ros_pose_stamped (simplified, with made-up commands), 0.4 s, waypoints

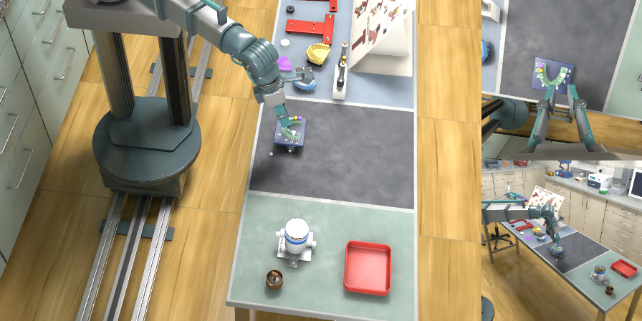R 454 571 979, -1 30 -95, 97 24 6, 21. Base. Camera 1635 642 2367, -59 -10 -80, -15 99 -1
pose: {position: {x: 0.4543, y: 0.5708, z: 0.9788}, orientation: {x: -0.605, y: -0.782, z: -0.116, w: 0.097}}
gripper: {position: 0.0208}
base: {forward: 0.0000, left: 0.0000, turn_left: 0.000}

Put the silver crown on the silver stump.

pose: {position: {x: 0.4897, y: 0.5355, z: 0.9388}, orientation: {x: -0.546, y: -0.838, z: -0.007, w: 0.004}}
base: {forward: -0.0007, left: 0.0000, turn_left: 0.000}
